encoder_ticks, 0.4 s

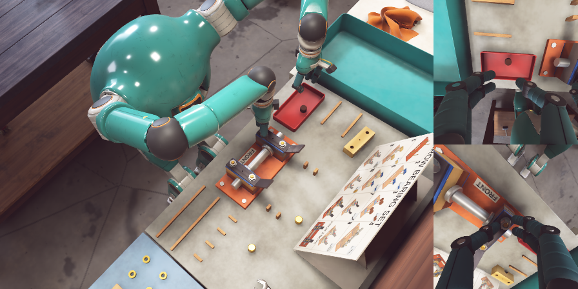R joints 149 39 -96 104 -59 73 136, 397 52 107, 0 1 -100, -67 74 1, 19, tips 0 -18 145, 12 18 146, -12 18 146. L joints 146 88 -99 120 -64 89 -32, 420 238 142, -1 0 -100, -2 -100 0, 34, tips 0 26 145, 12 -25 146, -12 -25 147. Torso joints 367. Base. Camera 816 -483 1209, -39 32 -86, 76 64 -11
3744,2489,953,3227,1379,2878,3593,19,0,-18,145,12,18,146,-12,18,146,3714,3047,926,3418,1324,3058,1687,34,0,26,145,12,-25,146,-12,-25,147,367,0,0,2048

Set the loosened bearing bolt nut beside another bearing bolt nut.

3742,2487,951,3228,1372,2874,3595,11,0,-13,145,12,14,146,-12,14,146,3714,3047,926,3418,1324,3058,1687,34,0,26,145,12,-25,146,-12,-26,146,367,0,0,2048
